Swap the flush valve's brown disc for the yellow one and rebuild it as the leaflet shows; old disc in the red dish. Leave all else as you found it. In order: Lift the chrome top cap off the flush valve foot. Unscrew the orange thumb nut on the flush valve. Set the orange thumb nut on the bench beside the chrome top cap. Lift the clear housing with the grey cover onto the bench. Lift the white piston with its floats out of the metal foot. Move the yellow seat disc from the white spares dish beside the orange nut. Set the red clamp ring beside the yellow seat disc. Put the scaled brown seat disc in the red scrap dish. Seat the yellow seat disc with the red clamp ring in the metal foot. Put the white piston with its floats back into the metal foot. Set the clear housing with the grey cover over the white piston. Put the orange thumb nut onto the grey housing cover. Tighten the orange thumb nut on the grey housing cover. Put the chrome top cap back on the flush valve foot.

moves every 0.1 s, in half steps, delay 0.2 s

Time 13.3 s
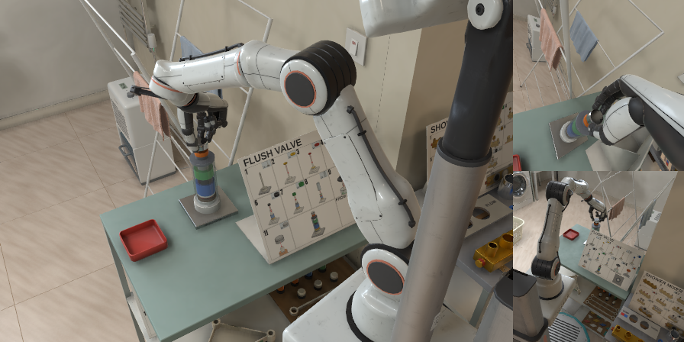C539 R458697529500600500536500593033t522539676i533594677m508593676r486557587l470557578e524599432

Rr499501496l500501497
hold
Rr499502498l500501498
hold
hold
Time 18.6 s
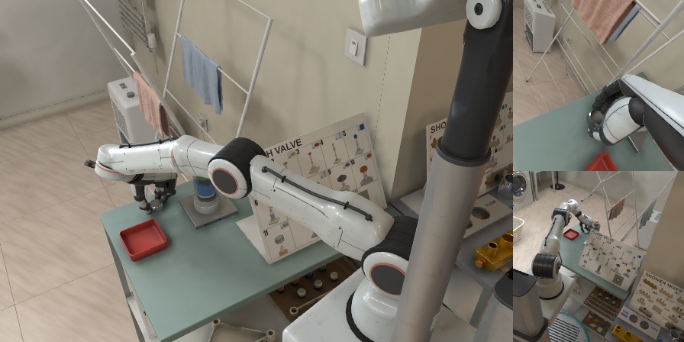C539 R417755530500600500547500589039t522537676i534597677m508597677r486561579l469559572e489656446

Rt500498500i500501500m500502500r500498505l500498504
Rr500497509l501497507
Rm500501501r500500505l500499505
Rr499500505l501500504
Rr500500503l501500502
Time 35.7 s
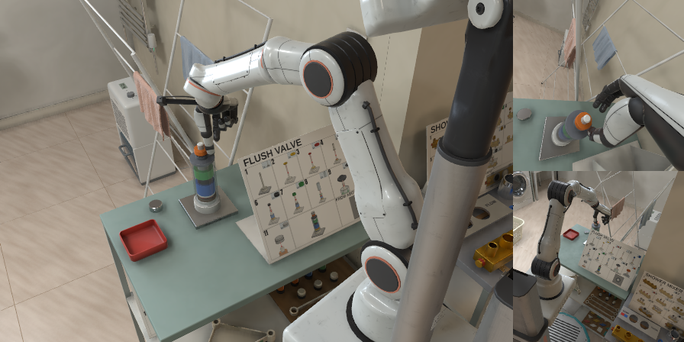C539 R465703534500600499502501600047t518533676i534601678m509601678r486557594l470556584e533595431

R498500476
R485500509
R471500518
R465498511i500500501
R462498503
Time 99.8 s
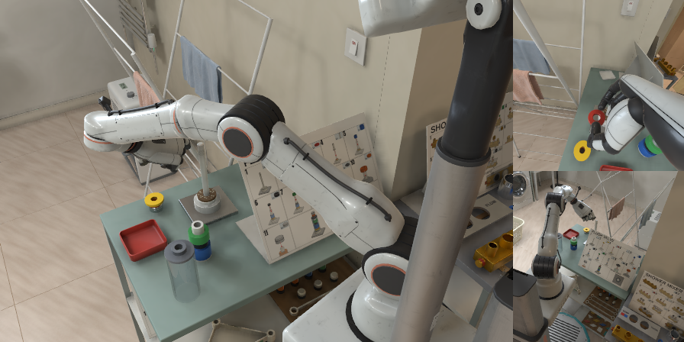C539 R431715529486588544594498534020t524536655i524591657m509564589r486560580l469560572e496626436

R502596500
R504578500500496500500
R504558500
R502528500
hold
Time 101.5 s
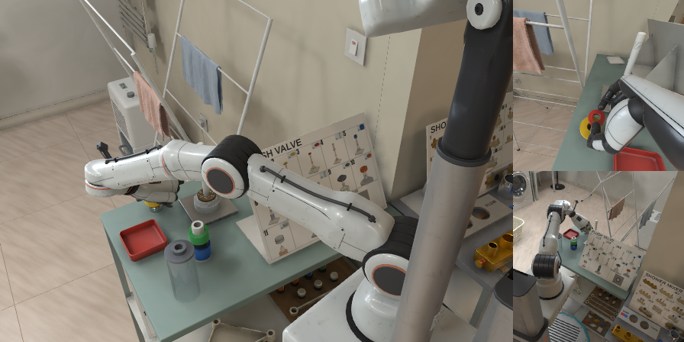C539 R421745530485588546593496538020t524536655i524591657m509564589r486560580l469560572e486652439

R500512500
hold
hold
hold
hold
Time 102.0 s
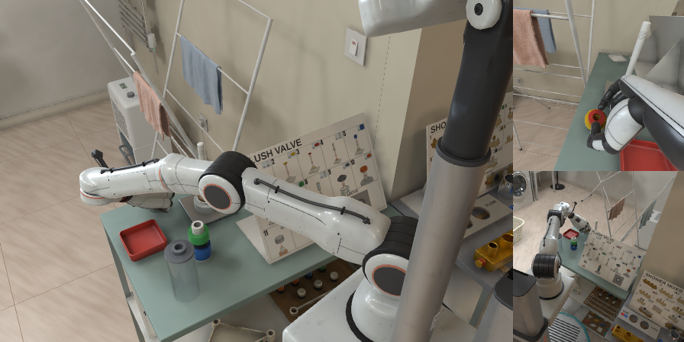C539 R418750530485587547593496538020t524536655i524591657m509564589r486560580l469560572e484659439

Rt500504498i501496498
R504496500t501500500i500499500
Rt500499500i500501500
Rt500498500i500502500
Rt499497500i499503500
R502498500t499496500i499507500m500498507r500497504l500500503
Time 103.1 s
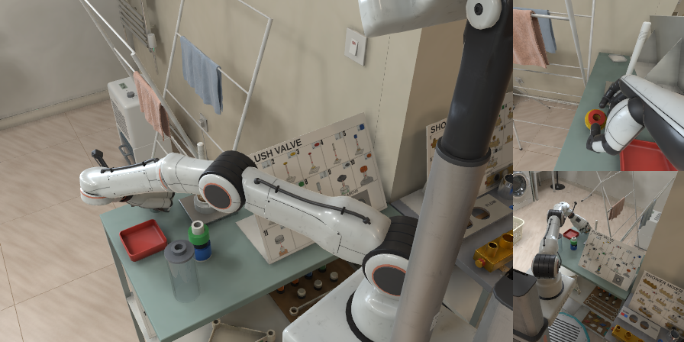C539 R418749530485587547593496538026t523534655i524598657m509562598r486556588l470556579e484659439

R502470500m500500503l500500503
R502472500500502500500r500500503
R502480500
Rr500501502
hold
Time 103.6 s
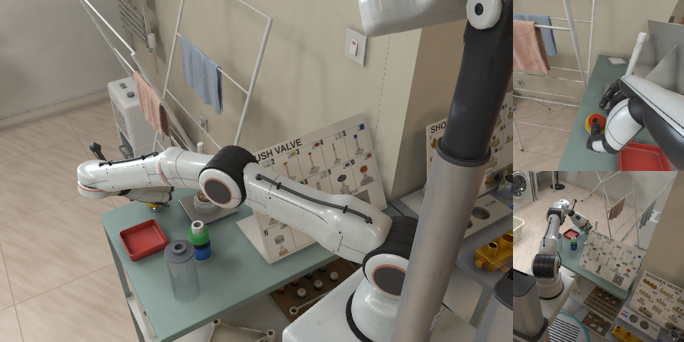C539 R418743530485587547593496537025t523534655i524598656m509562605r486556592l469556584e485656439

hold
R504498500t500500501i499502503
Rt501492510i498512513
Rt500475520i497530520
Rt502460519i499541515
Rt499463509i500533505
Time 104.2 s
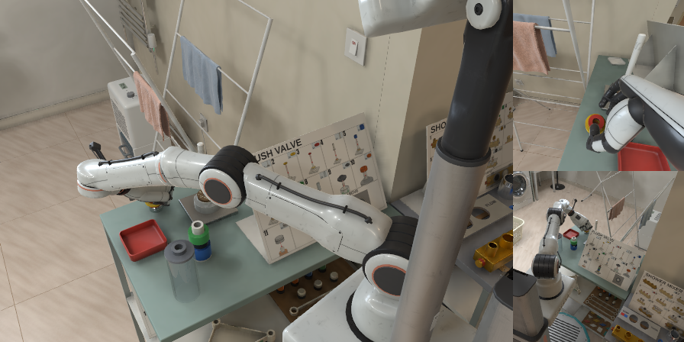C539 R418743530485587547593496537035t524529662i522607667m509562605r486557594l469556584e485656439

Rt497476500i501514500
Ri501505499
hold
hold
Ri500501500
hold
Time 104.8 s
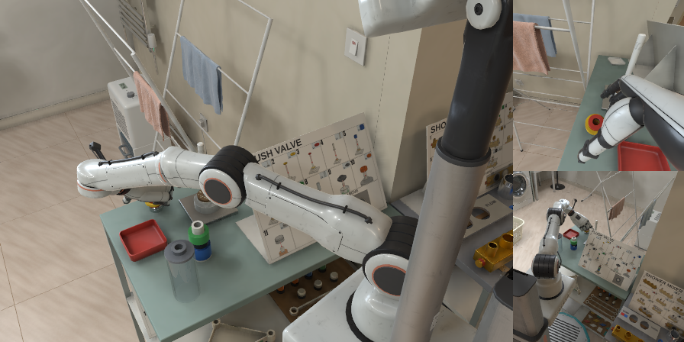C539 R418743530485587547593496537099t521485675i522648676m509562605r486557594l469556584e485656439

hold
hold
R504476500500502500500t500509501i499495501
R504450498t500515501i499489502
R506424498500504500500t500514501i500489501
R510410497498508500500t500512500i500488500
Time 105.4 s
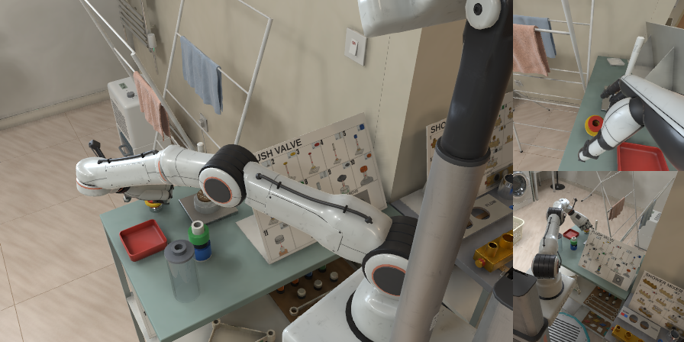C539 R418740530486587547593495536092t521491676i521645677m509562605r486557594l469556584e485655439

R514398495498508502500t500512500i500489500
R522392492498508500500t500512500i500488500
R529392490500508500500t500512500i500487500
R537398487500510500500t500511500i500488500
R549406482498510500500t500509500i500488500
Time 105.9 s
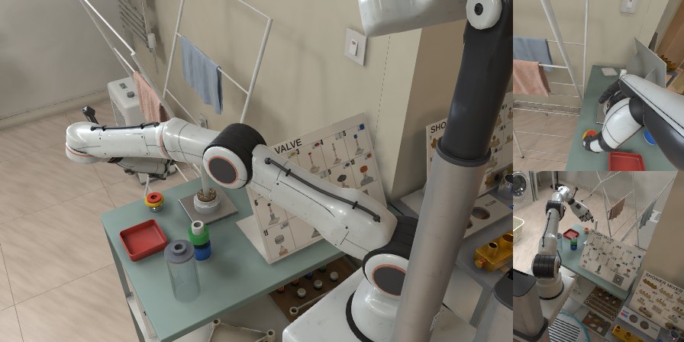C539 R421714529488587547595496531060t521511677i521624678m509562605r486557594l469556584e488642437

R559410480498510498500m500500499r500500499
R570420475498508498500t500498500i500499500m500500501r499500500
R580436470500508498500t500501500i500499500
R586464470500510500500t501511499i501488499m500500498r500500498l501500499
R582496472498510500500t500502500i500498500m500500499r501500500l501499501
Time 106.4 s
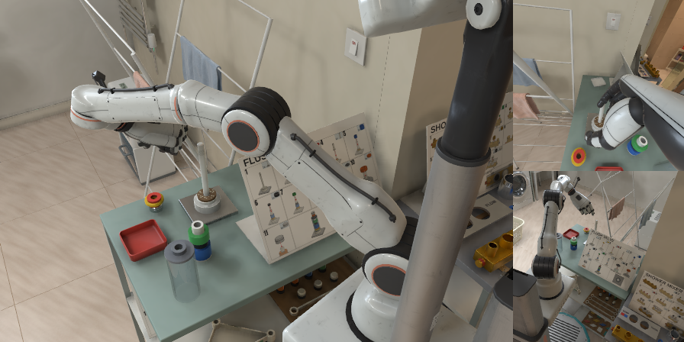C539 R436691523490588547597497524046t521520677i521612678m509562605r486557594l469556584e499620433

R571536477498508498500t500499500m500500501r500500501
R559568480498510496500m500500502r500500501l500500501
R543592485498510496500
R529600488498510498500i500501500
R521604490498508500500
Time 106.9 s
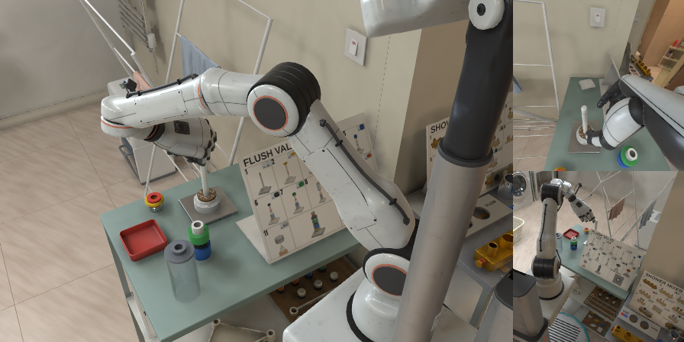C539 R454698516494588548599498517042t521523677i521609678m509562606r486557594l470555585e510606428

R516604493498508502500
R512600497498508502500
R506594498498506500500
R504576498498504500500
R504554498498504502500
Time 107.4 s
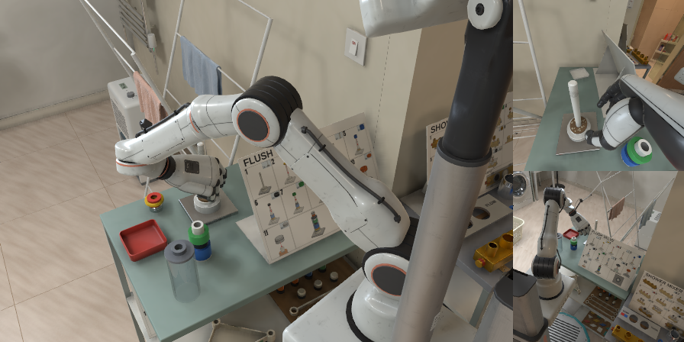C539 R459727515498588547600498509042t521523677i521610678m509562606r486557594l470556585e503615433

R504524500500502502500
R502506500
R502498500
hold
hold
R501502520
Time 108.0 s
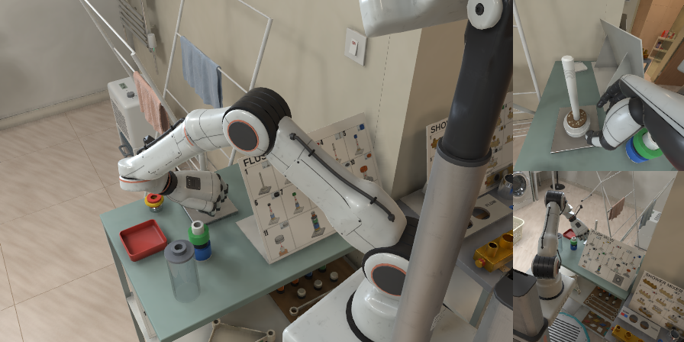C539 R459737515499588547600498506042t521523677i521610678m509562606r486557594l470556585e499622436

R499506542
R498516556
R496522558
R499526542
R499524520
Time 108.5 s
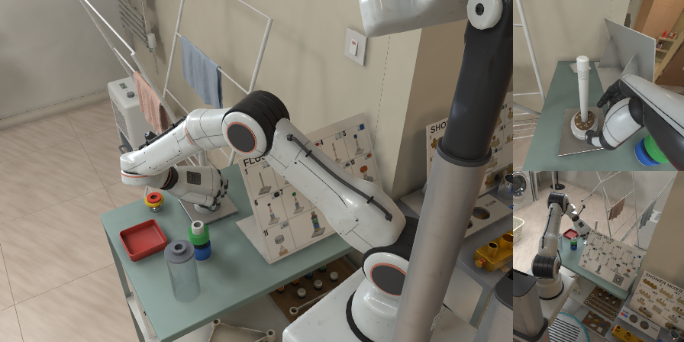C539 R458739522499588547600498506042t521523677i521610678m509562606r486557594l470556585e498627440

R500518504
R502514500
R502508500
hold
hold
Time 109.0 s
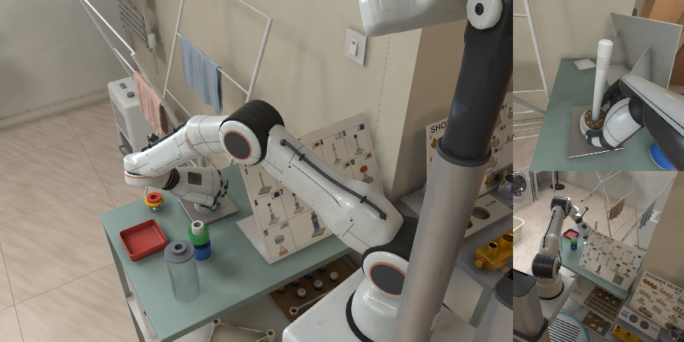C539 R457745528499588547600498506042t521523677i521610678m509562606r486557594l470556585e496633444

Rt500504500i500497500
Rt500506500i500495500
Rt500506500
Rt500505500i500495500
Rt500504500i500495500
Rt500504500i500495500
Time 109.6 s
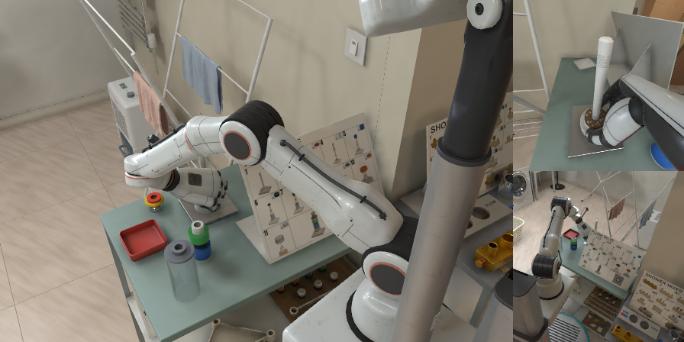C539 R457746528498588547600498507035t522528677i522606678m509562606r486557594l470556585e496633444

Rt500502500i500498500
Rt500506499i500494499m500500497r500500498l501500498
Rm500500496r500500496l501500496
Rt500507499i500493499m500500495r500500496
Rm500500496r500501496l500501497
R504500500m500500497l500501498
Rt500508499i501492499m500500497r499501497l500501498
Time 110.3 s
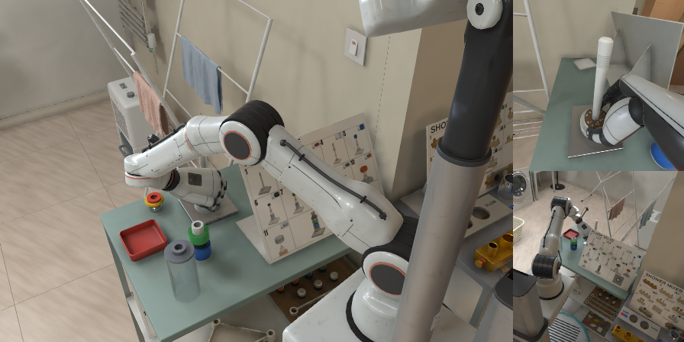C539 R457746528498588547600498507030t522531677i521603678m509562602r486557590l470556581e496633444

Rt500509499i501491499m500500497r499501497l500501498
hold
R502496500t500510498i501490498m500501497r500501497l501500498
R502482500t500511498i501489498m500501497l501500498
R502460500t500514498i501487498m500501497r500501497l501500498
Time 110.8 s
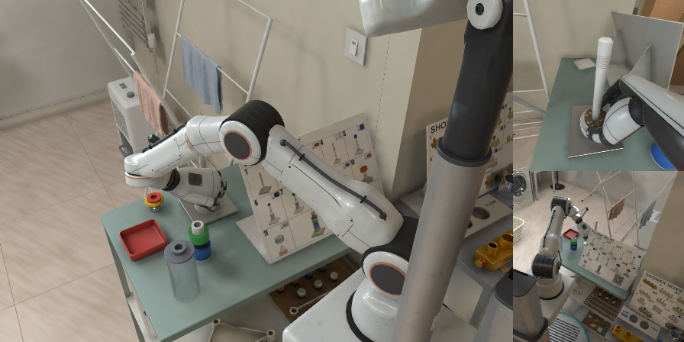C539 R458746528498588547600498507030t522531677i522602678m509562597r486558586l469558578e496633444

R502434500t501514497m500500498l500501498
R502416500t501515497i501486497m500500498r500502498l500501498
R502406500t501516497i502484497m500500498r500502498l500501498
R504406500m500501497r500501497l500501498
R504406500
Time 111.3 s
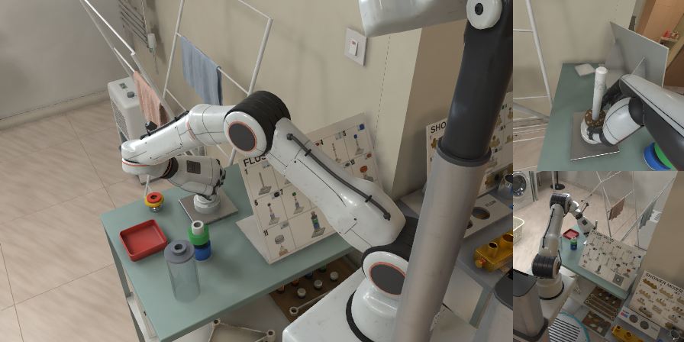C539 R457733528498588547600499507029t521533677i521602678m509563593r486560582l469559575e499626441

R502406500
R502406500
R502404500500500500500
R502408498498494500500
R500418494498488498500
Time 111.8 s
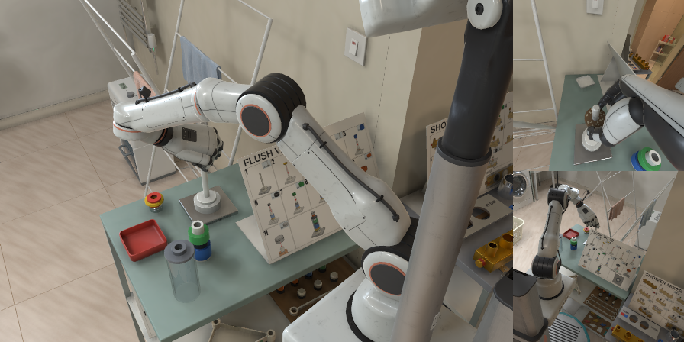C539 R457707528498588547600499507029t521532677i521602678m509564590r486560580l469559573e506615437

R487438485496484498500
R474460472494478498500
R459484457494472496500
R448502446494468496500
R442516440492466497500
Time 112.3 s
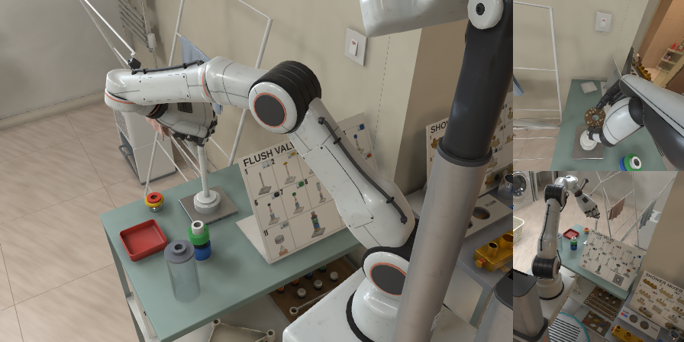C539 R454688525493590542598498520029t521532677i521602678m509564590r486560580l469559573e511607432

R444526442492464497500
R448542446490462497500
R455554453490464497500
R461566461492464497500
R468574468492462497500
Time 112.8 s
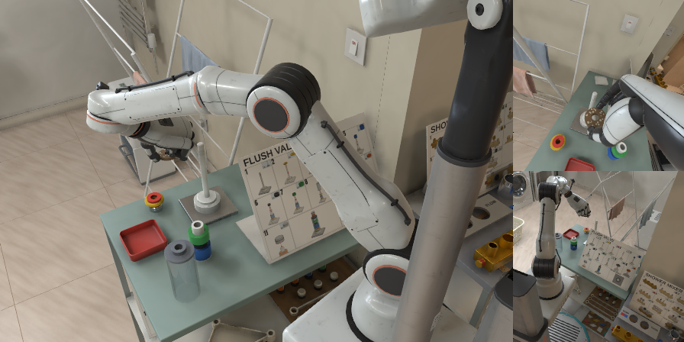C539 R438694509485594531586497550029t521532677i521602678m509564590r486560580l469559573e510605425

R476580478492462495500
R483584483492464495500
R489586487494464494500
R493588490495462492500
R496586496496464494500
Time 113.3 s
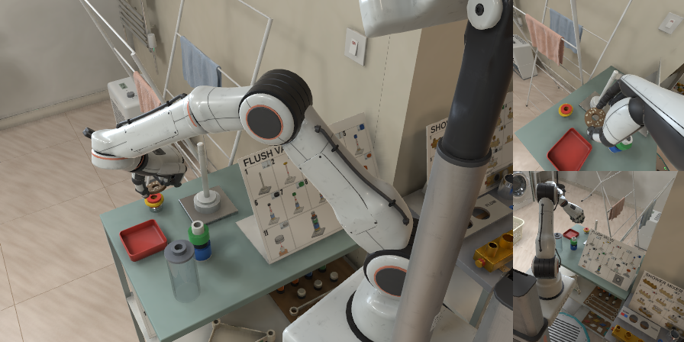C539 R429715501482597518564498577029t521532677i521602678m509564590r486560580l469559573e507607423

R498582500496468494500
R500564502496474496500
R502546500498480496500
R504522502
R504506502
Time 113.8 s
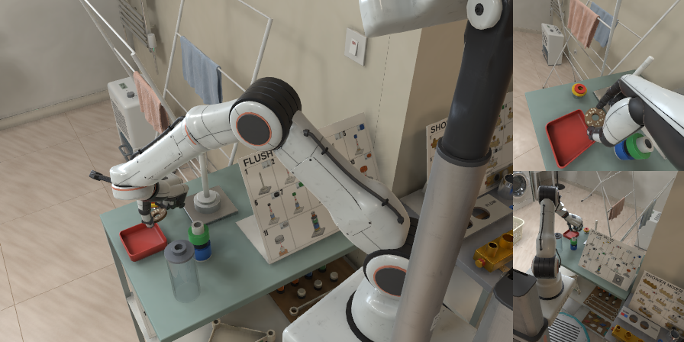C539 R427738499486599508537498593029t521532677i521602678m509564590r486560580l469559573e503613427

R504498502500500502500
hold
hold
R502498500
hold
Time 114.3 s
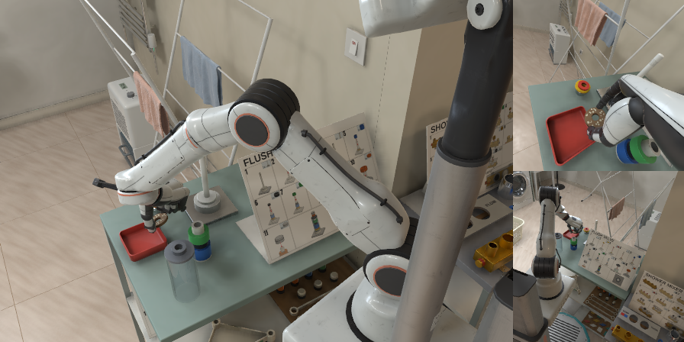C539 R427741499486599507533498594029t521532677i521602678m509564590r486560580l469559573e502613427

hold
R483500491
R465504482
R452512475
R454518475
R471530482
R487540493
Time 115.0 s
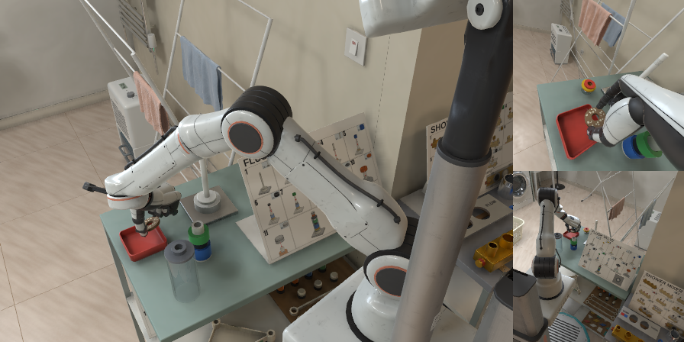C539 R420743496486599507533498594029t521532677i521602678m509564590r486560580l469559573e498617426

R500538500
R502528500
R504520500
R504514500
hold
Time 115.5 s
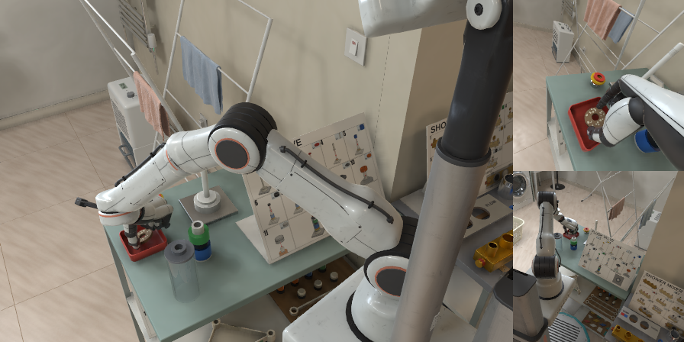C539 R415752493486599507533498594029t521532677i521602678m509564590r486560580l469559573e493624426

hold
hold
R502498500
Rt501512498i501488498r500501499
Rt500504499i500496499r500500499
R502496500t500499500i500501500r500499500
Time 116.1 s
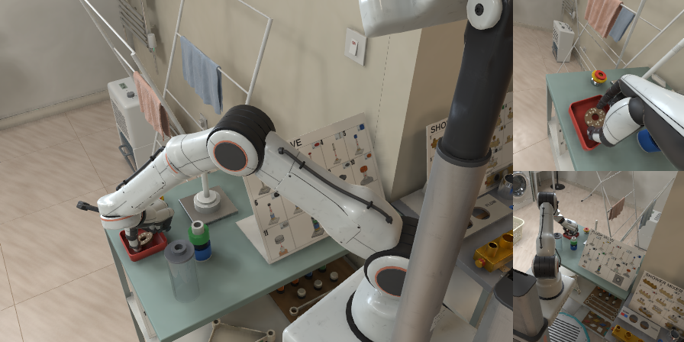C539 R415754493486599507533498594029t521532677i521602678m509564590r486560580l469559573e492625427

Rt500499500i500501500r500499500
Rt500498500i500502500
Rt500498500i500502500
Rt500494500i500505500m500499502r500500502l500499502
Rt500496500i500503500m500499508r500499502l500500504
Rm500498510r500498508l500499505
